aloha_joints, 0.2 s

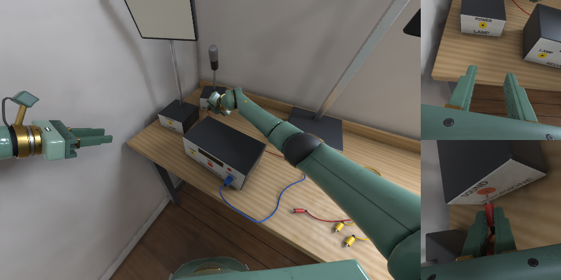R joints 70 8 -53 48 -147 48 47, 763 -66 52, 69 35 -63, -21 -74 -64, 11. L joints 80 90 -75 130 -98 37 -14, 466 274 184, 60 -56 -57, -68 -74 1, 36. Torso joints 305. Base. Head -5 48. Camera 158 -7 478, 67 -6 -74, -9 -100 0
[1.389, 1.571, -1.317, 2.274, -1.717, 0.638, -0.239, 0.33, 1.224, 0.141, -0.922, 0.836, -2.572, 0.836, 0.818, 0.10, 0.305, 0.000, 0.000, 0.000, -0.091, 0.839]

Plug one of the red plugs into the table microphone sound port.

[1.389, 1.570, -1.317, 2.273, -1.717, 0.638, -0.239, 0.33, 1.244, 0.117, -0.911, 0.763, -2.530, 0.809, 0.768, 0.00, 0.305, 0.000, 0.000, 0.000, -0.090, 0.839]
